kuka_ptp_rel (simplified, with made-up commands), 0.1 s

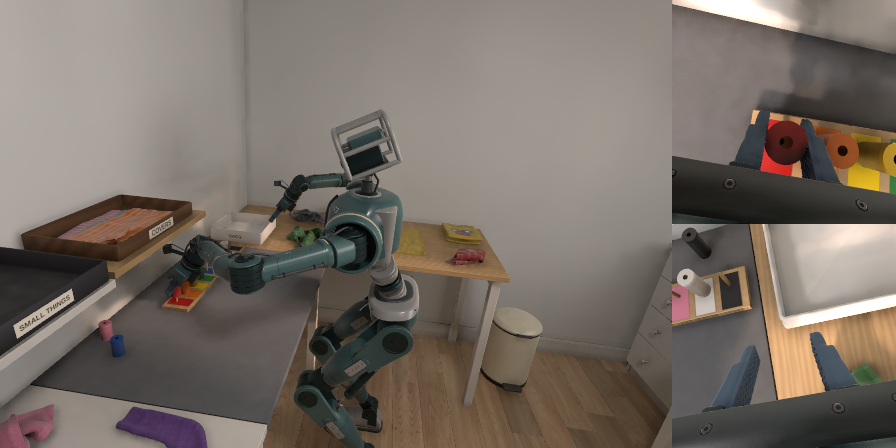R joints 99 83 -96 129 66 -67 -130, 449 -331 143, 58 1 -81, 1 -100 0, 52. L joints 84 43 -93 89 58 -60 -126, 626 219 60, 57 -2 -82, -3 -100 0, 30. Torso joints 280. Base. Camera -22 1230 732, 11 -93 -35, -99 -14 6

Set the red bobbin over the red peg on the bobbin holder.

L: PTP_REL {A1 -0.48, A2 -0.06, A3 -0.16, A4 -0.14, A5 -0.48, A6 0.45, A7 0.26}
L: GRIP(26.8)
